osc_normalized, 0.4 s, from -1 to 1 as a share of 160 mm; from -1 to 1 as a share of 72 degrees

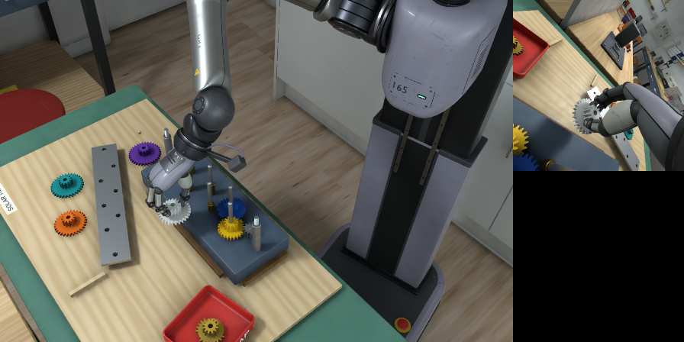R 533 -240 980, 0 0 -100, 92 -38 1, 18, tips 12 24 104, 20 54 105, 5 55 105, -8 33 49. Base. Camera 928 239 1730, -54 -40 -74, -60 80 1

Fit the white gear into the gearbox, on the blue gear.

[-0.328, 0.108, 0.236, -0.004, 0.000, 0.112, 0.93, 0.001, 0.020, -0.013, -0.002, -0.008, -0.001, 0.000, -0.013, -0.007, 0.000, 0.006, -0.005, 0.000, 0.000, 0.000]
